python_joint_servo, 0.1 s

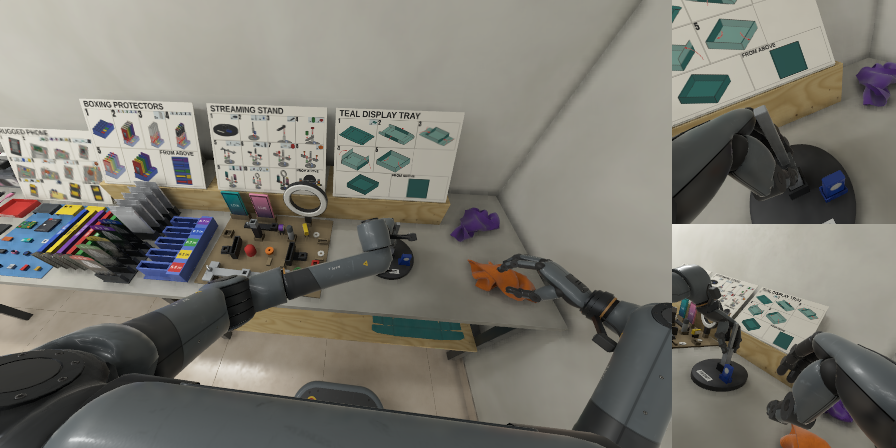R joints -11 14 41 113 84 -83 -43, 430 -404 182, 32 50 -81, 82 28 49, 36, tips 17 20 124, 26 73 125, 6 73 125, -15 73 121. L joints 37 11 -62 80 5 -56 84, 580 -134 99, 2 -36 -93, -100 -1 -2, 16, tips 17 -30 123, 25 -63 125, 6 -62 124, -14 -43 57. Torso joints 759. Head 6 50. Camera 127 8 710, 64 7 -77, 10 -99 0
right.servo_j([-0.198, 0.240, 0.721, 1.973, 1.460, -1.450, -0.743])
right.gripper.move(0.036)
right.move_thumb(0.017, 0.020, 0.124)
right.move_index(0.026, 0.073, 0.125)
right.move_middle(0.006, 0.073, 0.125)
right.move_ring(-0.015, 0.073, 0.121)
left.servo_j([0.654, 0.196, -1.090, 1.398, 0.094, -0.980, 1.468])
left.gripper.move(0.016)
left.move_thumb(0.017, -0.030, 0.123)
left.move_index(0.025, -0.063, 0.125)
left.move_middle(0.006, -0.062, 0.124)
left.move_ring(-0.014, -0.043, 0.057)
torso.move(0.759)
head.move(0.102, 0.873)

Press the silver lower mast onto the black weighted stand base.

right.move_thumb(0.017, 0.021, 0.124)
left.servo_j([0.647, 0.189, -1.095, 1.374, 0.082, -0.959, 1.475])
left.gripper.move(0.001)
left.move_thumb(0.020, -0.060, 0.111)
left.move_index(0.024, -0.045, 0.117)
left.move_middle(0.006, -0.046, 0.117)
left.move_ring(-0.013, -0.042, 0.056)
